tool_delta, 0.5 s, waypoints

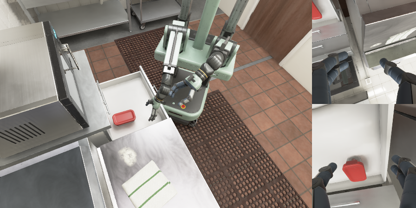R 2 1089 570, -39 91 -16, 25 -6 -97, 114, tips 0 -66 146, 12 65 147, -12 65 146. L 133 704 444, -69 50 -52, 39 -35 -85, 65, tips 0 42 146, 12 -41 147, -12 -41 147. Camera 1239, 4 86 50, 100 -5 0

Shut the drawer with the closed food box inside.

R646506429511491507500t500500500i500501500m500500500 L500500500500500500501t500501500i500499500m500500500
